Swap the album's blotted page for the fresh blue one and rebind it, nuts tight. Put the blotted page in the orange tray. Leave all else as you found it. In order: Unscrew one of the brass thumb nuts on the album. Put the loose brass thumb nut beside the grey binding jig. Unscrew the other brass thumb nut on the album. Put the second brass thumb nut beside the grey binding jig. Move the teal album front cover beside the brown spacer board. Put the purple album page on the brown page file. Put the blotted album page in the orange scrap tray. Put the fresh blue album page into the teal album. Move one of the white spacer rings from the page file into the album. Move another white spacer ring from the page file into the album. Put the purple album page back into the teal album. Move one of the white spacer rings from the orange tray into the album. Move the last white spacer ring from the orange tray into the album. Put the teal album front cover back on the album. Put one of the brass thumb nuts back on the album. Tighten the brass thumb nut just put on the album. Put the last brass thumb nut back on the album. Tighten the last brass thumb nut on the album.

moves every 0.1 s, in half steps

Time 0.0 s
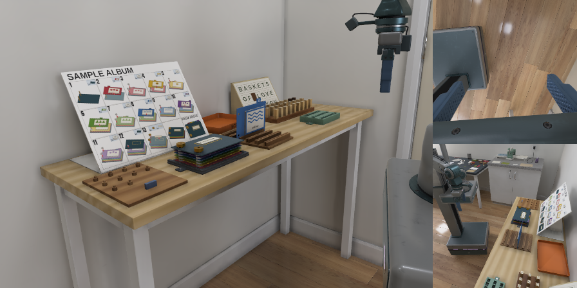C516 R602533465499600500540501591110e653452397

hold
B500500498
B500500492
B499500482
B499500472
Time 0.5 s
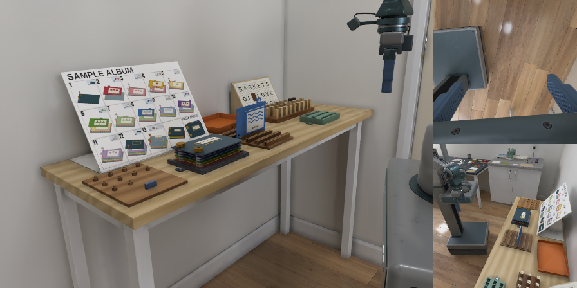C516 R604533465499600500542500591110e654452396

B499500463
R502500499 B499500456
B498500448
B498500441
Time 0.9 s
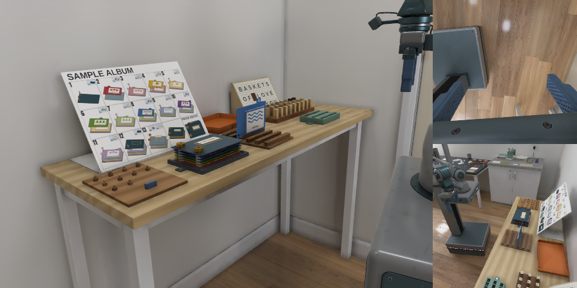C516 R617533464499600500552500585110e659452389

B498500434
R501500502 B498500429
B497500423
R502500499 B497500419
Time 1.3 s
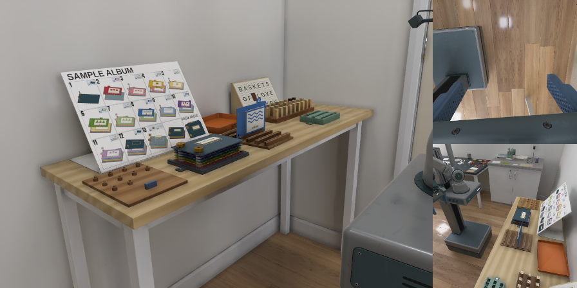C516 R639533458499600500568501573110e666452377

B497500415
B497500412
B497500410
B497500409
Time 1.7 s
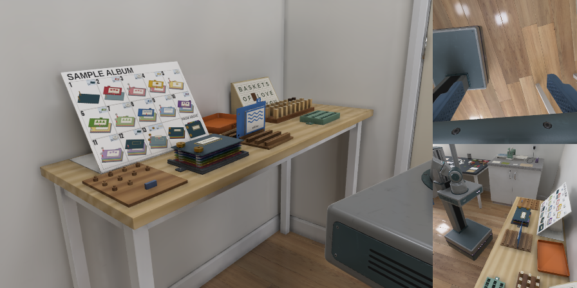C516 R664533446499600500583501555110e670452361

B497500410
B497500411
B497500413
B497500415
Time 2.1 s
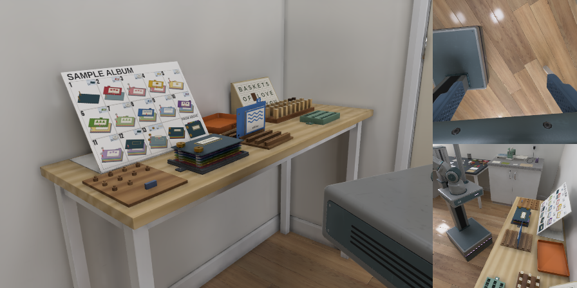C516 R685533428499600500594501533110e671452344

B498500419
B498500424
B498500431
B497500437
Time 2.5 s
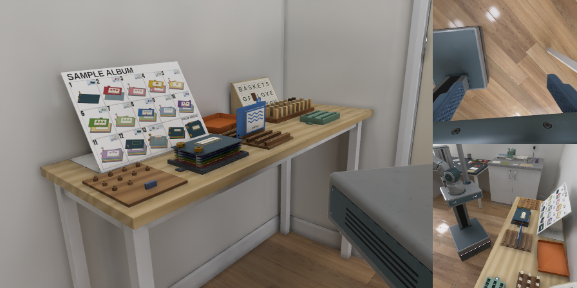C516 R700533408499600501599501512110e668452329

B498500444
B498500451
B499500460
R499500503 B499500468
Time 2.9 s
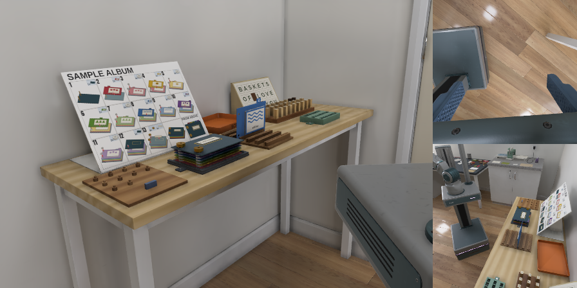C516 R707533393499600501600501498110e664452320

B499500477
B499500486
hold
B506500504
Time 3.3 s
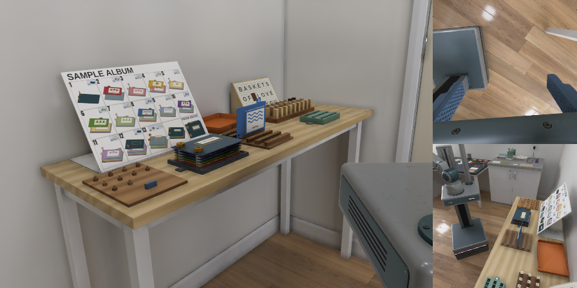C516 R709533388500600501600501493110e662452317

B517500514
R499500503 B530501526
R498500508 B540502537
B550502544
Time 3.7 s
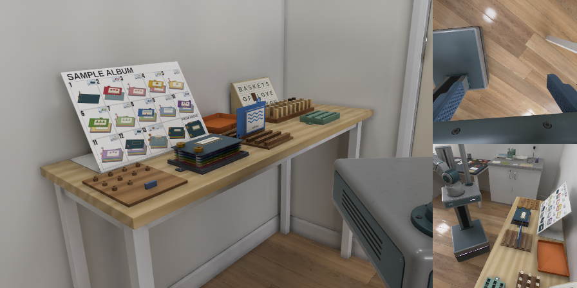C516 R707533404499600501600501499110e665452330

B558503548
B565503553
B569504558
B571504558
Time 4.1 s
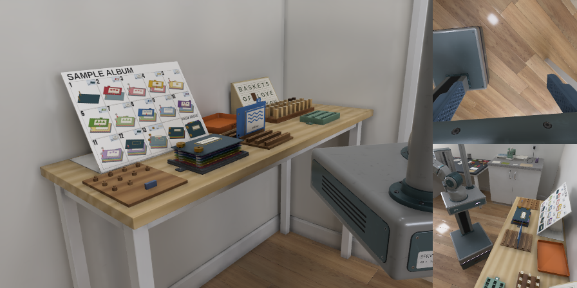C516 R698533444499600501599501513110e667452365

B572504559
B570504557
B567504554
B561503550
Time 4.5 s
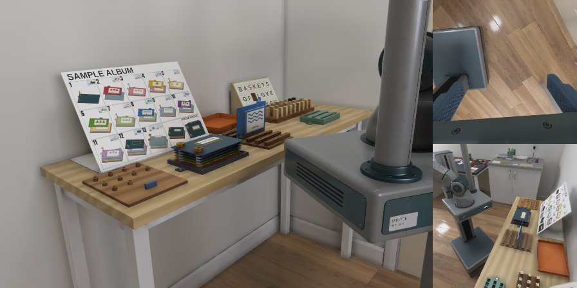C516 R681533487499600500596501529110e664452403

B553503543
B544502535
B534502527
B523501516
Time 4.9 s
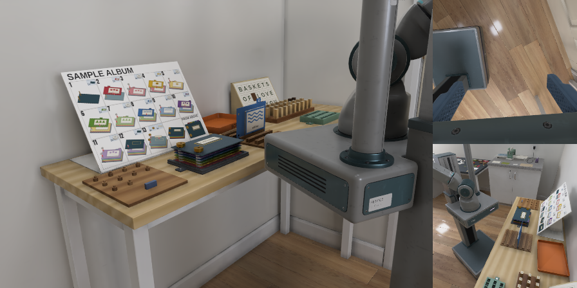C516 R666533513499600500592500540110e658452428

R502500496 B511501508
hold
hold
hold
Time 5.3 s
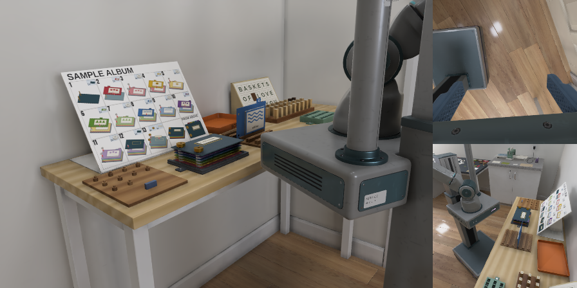C516 R664533516499600500591500541110e657452431

hold
hold
hold
B500500500
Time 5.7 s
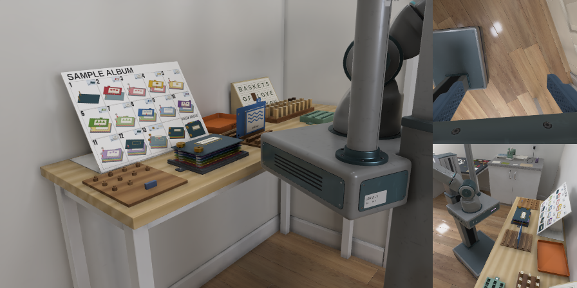C516 R664533516499600500591500541110e657452431

R498498501500498500500
R492494503501494497500
R486490507502488496500e488486504
R480486509501484494500e482478505
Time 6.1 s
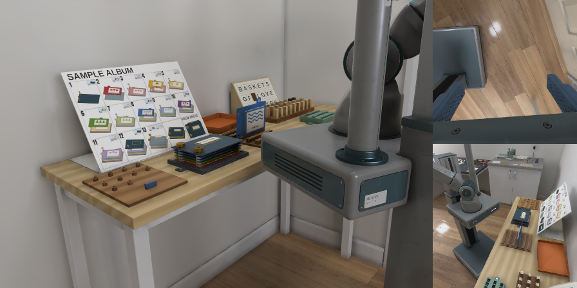C516 R663532517501600501590499545110e656451431

R474482511501478494500e477472509
R467478516502474492500e472468509
R458474520503470491500e466464511
R449472521502466489500e459460514
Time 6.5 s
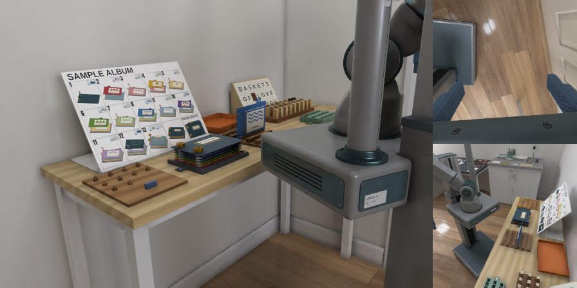C516 R656528520506600503580494559110e650444433

R443472523502466489500e453456516
R433472527504468488500e446452520
R424470531504472488500e438450523
R414470533506478488500e432450528
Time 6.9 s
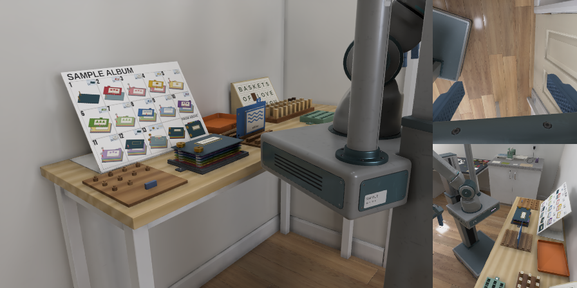C516 R643522525514599507564486575110e639435438

R404470540508488490500e424452531
R390470545511498492500e417452535
R374470551517510496500e410456538
R358472552520524501500e403458539
